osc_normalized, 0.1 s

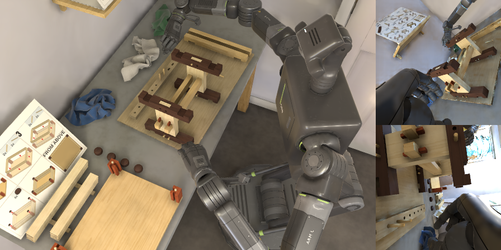R 507 -482 155, 62 29 -73, -17 96 24, 8, tips 15 29 124, 16 60 124, 6 44 73, -10 41 65, -21 39 59. L 387 135 262, 24 -37 -90, -18 89 -42, 41, tips 15 -19 125, 21 -74 126, 5 -75 126, -13 -75 121, -27 -77 110. Base. Camera 383 638 1223, 2 -55 -83, -100 1 -3

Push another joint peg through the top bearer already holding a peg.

[0.036, 0.083, -0.083, -0.062, -0.057, 0.115, 0.81, 0.002, 0.008, 0.000, 0.000, 0.000, 0.000, 0.000, 0.000, 0.000, 0.000, 0.000, 0.000, 0.000, 0.000, 0.000, 0.000, 0.000, 0.000, 0.000, 0.000, 0.000, 0.16, 0.000, 0.000, 0.000, 0.000, 0.000, 0.000, 0.000, 0.000, 0.000, 0.000, 0.000, 0.000, 0.000, 0.000, 0.000, 0.000, 0.000, 0.000]
